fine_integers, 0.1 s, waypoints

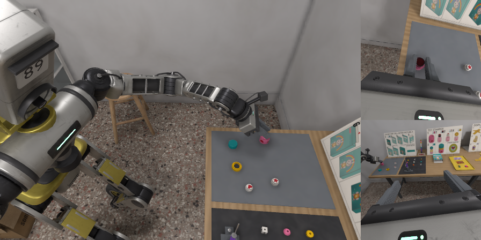R 260 -324 286, 89 34 -29, 39 -91 13, 110. L 630 342 51, 72 15 -68, 21 -98 0, 21. Base. Camera 568 -222 691, -29 60 -74, 93 37 -6
25997,-32446,28596,-23457,-6018,-17840,11000,63011,34184,5064,-27941,-2924,-12148,2085,0,0,0

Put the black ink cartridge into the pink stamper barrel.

26002,-32500,28555,-23457,-6019,-17840,11000,63002,34186,4962,-28029,-2805,-12087,1611,26,-12,-7
